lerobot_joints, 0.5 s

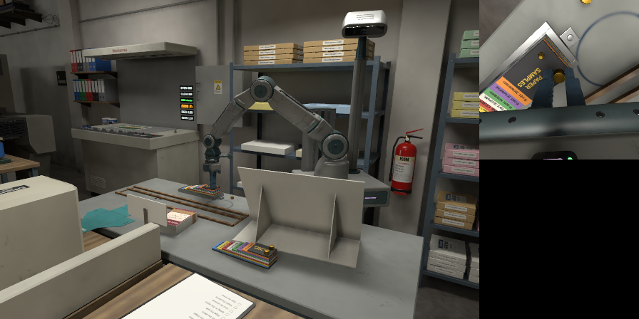R joints 100 48 -14 94 16 40 -52, -131 -519 66, 0 0 -100, 95 32 0, 14. Torso joints 614. Base. Camera 1346 -495 539, -97 7 -23, 7 100 1
{"j1.pos": 100.4, "j2.pos": 47.6, "j3.pos": -14.1, "j4.pos": 94.2, "j5.pos": 16.4, "j6.pos": 40.3, "j7.pos": -51.6, "grip.pos": 13, "t1.pos": 613.7, "forward.pos": 0.0, "left.pos": 0.0, "turn_left.pos": 0.0}

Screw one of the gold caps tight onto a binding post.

{"j1.pos": 90.0, "j2.pos": 50.6, "j3.pos": -29.3, "j4.pos": 94.3, "j5.pos": 33.2, "j6.pos": 43.9, "j7.pos": 0.9, "grip.pos": 0, "t1.pos": 613.8, "forward.pos": 0.1, "left.pos": 0.0, "turn_left.pos": 0.0}
